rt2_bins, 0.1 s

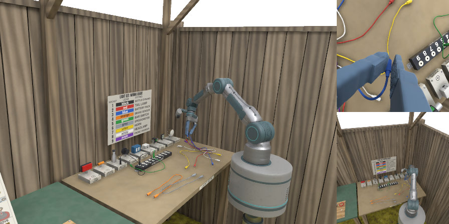R 589 -216 1000, -12 46 -88, 78 59 21, 10. Base. Camera -196 1503 1619, 48 -85 -23, -87 -50 5

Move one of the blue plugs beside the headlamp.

0 131 123 128 116 120 137 241 128 128 128
